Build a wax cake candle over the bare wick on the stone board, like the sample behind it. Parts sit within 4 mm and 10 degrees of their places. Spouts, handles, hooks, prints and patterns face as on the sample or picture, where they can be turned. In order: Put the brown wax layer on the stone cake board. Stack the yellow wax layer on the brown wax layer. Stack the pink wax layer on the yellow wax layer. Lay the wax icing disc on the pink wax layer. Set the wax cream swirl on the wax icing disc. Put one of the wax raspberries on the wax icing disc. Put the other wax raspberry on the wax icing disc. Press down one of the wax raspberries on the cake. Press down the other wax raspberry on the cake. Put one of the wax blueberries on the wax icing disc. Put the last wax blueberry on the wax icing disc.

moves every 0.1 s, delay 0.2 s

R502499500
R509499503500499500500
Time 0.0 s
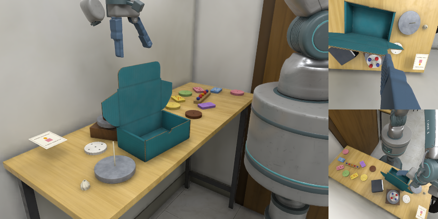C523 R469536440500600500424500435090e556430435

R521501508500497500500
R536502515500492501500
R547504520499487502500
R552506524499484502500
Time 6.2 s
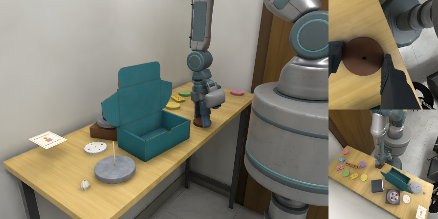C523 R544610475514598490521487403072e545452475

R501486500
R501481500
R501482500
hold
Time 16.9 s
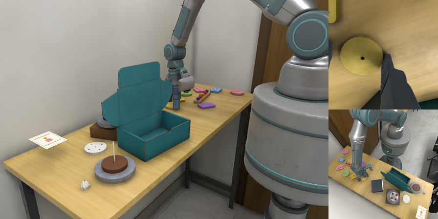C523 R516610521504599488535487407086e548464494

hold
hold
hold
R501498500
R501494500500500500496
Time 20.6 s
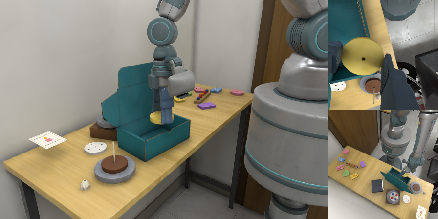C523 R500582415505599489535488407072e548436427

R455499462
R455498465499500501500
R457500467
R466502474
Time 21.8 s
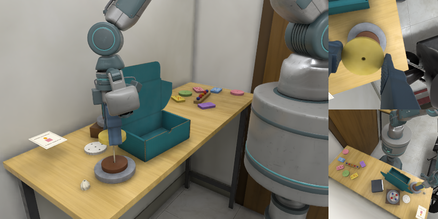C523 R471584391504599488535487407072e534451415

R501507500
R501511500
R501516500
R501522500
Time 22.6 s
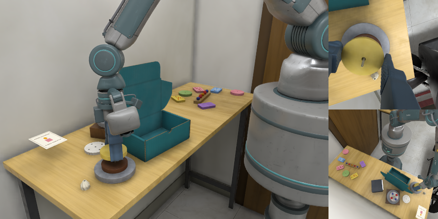C523 R471598392504599488534487407072e527460413

R501505500
R501501500
hold
hold
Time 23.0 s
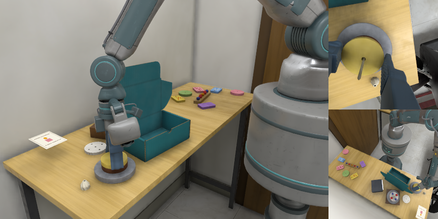C523 R471602392504599488535487407072e526462413

hold
R501498500500500500510
R501498500500500500509
hold
hold
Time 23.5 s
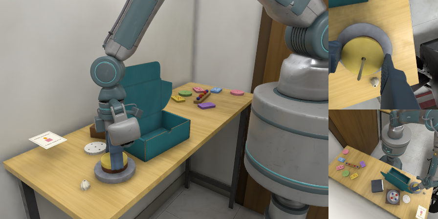C523 R471602392504599487535487407082e526462413

R502496499
R502492498
R505486501
R511480508
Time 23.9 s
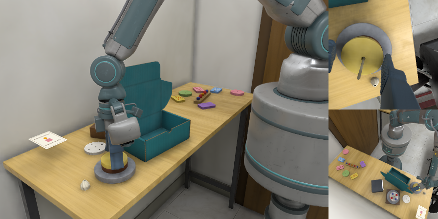C523 R471601391504599487534487407081e526461413

R518473518500501500500
R526467526500503499500
R531465532500504499500
R534465534501503499500
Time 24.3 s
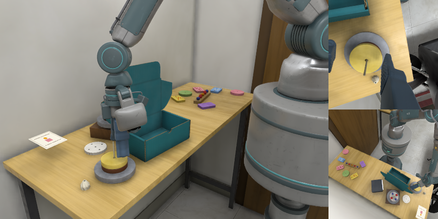C523 R478591398504599487533487406081e533451418

R534466534501503499500
R534466534501503498500
R534467536500504498500
R535468536500503498500
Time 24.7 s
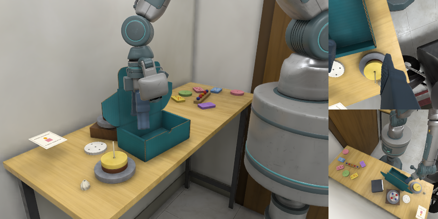C523 R491577412504599487528487405081e547437426

R535470537501503499500
R535472538501503499500
R535474540501504498500
R535477542501504498500
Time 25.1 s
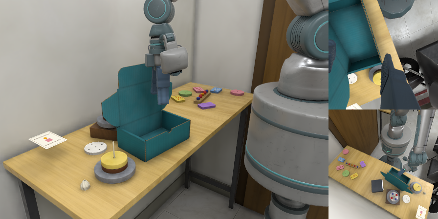C523 R505565427504599487523487404081e563427434

R534480544501503498500
R534483546501503498500
R533486547501503498500
R532489548501503499500
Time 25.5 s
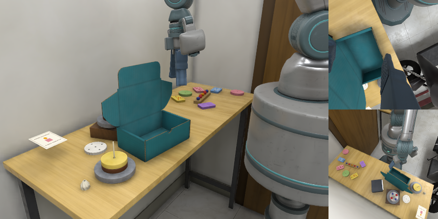C523 R518556446505599487518486403081e577421440

R532492549501503499500
R531495550501504498500
R530498551501504498500
R529501551501503498500
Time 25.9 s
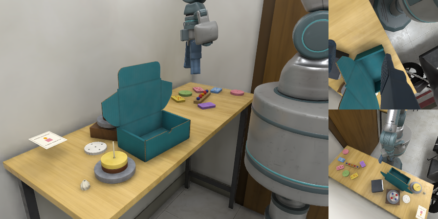C523 R531553466505599487513486402081e585419444

R528503551501503499500
R527505552502503499500
R527508552502503498500
R527510552501503498500
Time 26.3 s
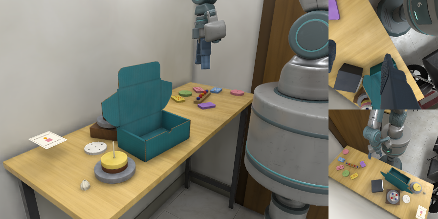C523 R542554487506599486508486401081e587420452

R527511552501504498500
R528512551501504499500
R528513549501503499500
R528515549502503498500
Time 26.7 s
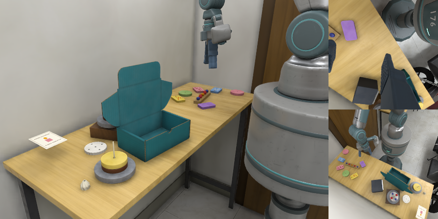C523 R554559508506599486502486401081e586424465

R529517548502503498500
R529519548501503498500
R530520547501503499500
R530522545501504499500
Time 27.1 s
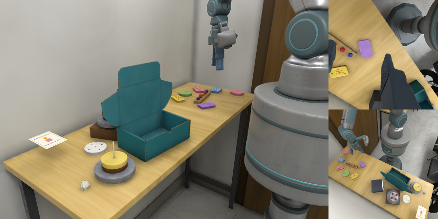C523 R565566528507599486498486401081e587430480

R530524543501504499500
R530527541501503498500
R531529540501503498500
R531530539501503499500
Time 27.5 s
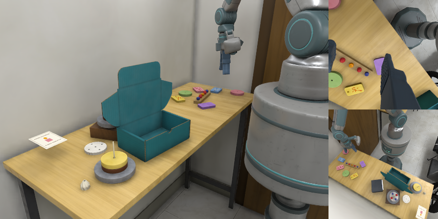C523 R578576546508599485493486401081e591440496

R531532537501503499500
R531533536502503499500
R530534535502504498500
R530534534501504498500
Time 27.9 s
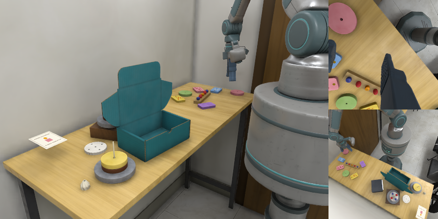C523 R591589561508599485488486402081e596453510

R525532530501503499500
R519528522501502499500
R511519512
hold
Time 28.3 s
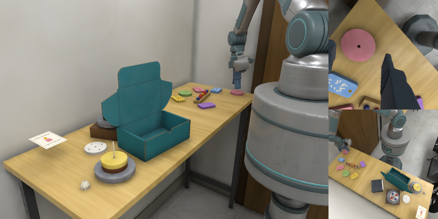C523 R601603574509598484483486402081e602467520

R501501501501500500500
R500499499
R500499499
hold
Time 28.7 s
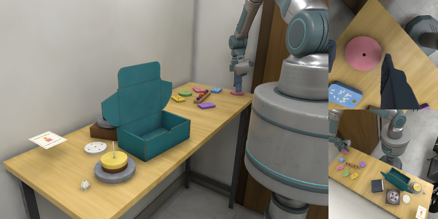C523 R602605575509598485483487402081e602470522

hold
R498498498
hold
hold
hold
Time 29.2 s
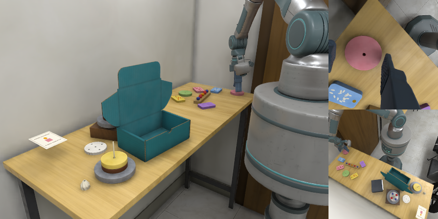C523 R602605575509598485483487402081e602469521

R501503499
R502507499
R501509498
R500507499
R500505499
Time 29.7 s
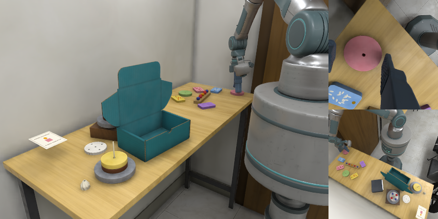C523 R602607575509598485483486402081e602471522

R500503499
hold
R500500499
R500499499500500500488
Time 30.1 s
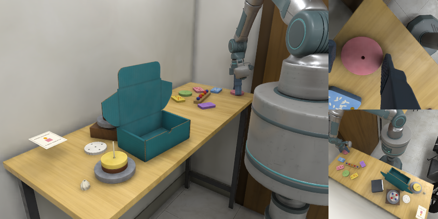C523 R602610575509598485483487402081e602473523

hold
hold
hold
R500498498
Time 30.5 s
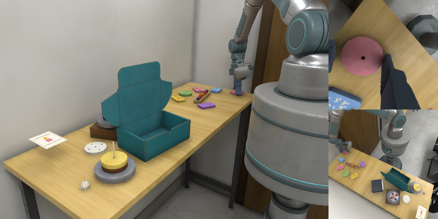C523 R602610575509598485483487402073e602473523

R500494498
R500488499501500500495
R500482499
R500480499
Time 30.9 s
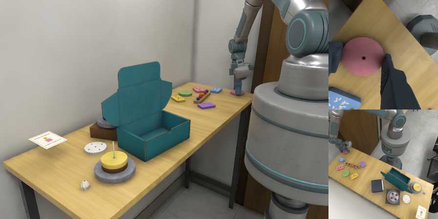C523 R602609575509598485483487402072e602471522

R500485498
hold
hold
hold
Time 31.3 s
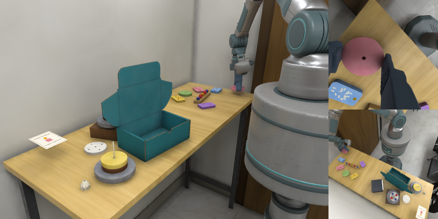C523 R602603575509599486483487402072e602468520

hold
R498490490
R496482479500499500500
R494474466500496500500
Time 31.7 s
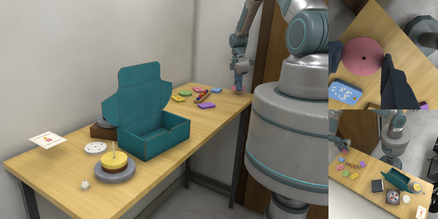C523 R602603575509599485483487402072e602466520

R493471456500495499500
R492470451500494499500
R491471449499494500500
R488474449499494500500
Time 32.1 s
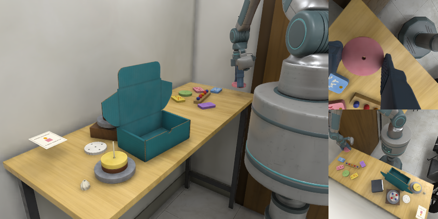C523 R600593560510599487488488401072e600451509

R484477450499494500500
R479480450499494500500
R475482450499494500500
R472485451499494500500
